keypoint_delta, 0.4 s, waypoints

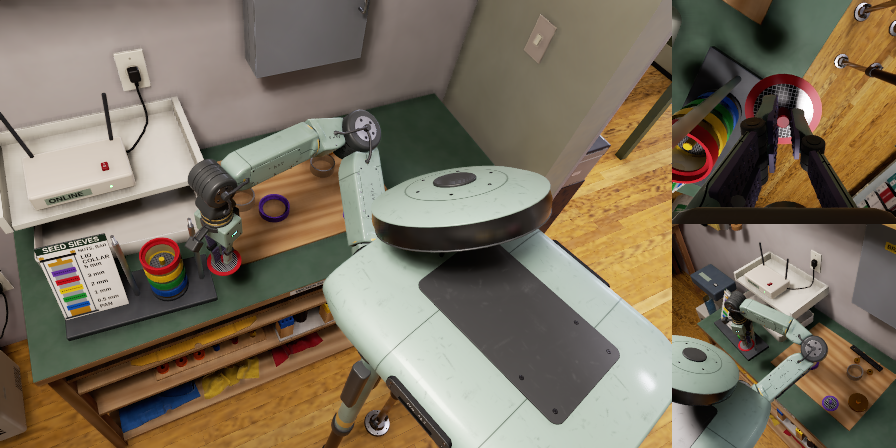R -152 964 607, 1 100 0, 83 0 -56, 10. Base. Camera 1975, 8 80 59, 99 -11 0

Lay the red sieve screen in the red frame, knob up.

R404489485503499497495500502 B500500500
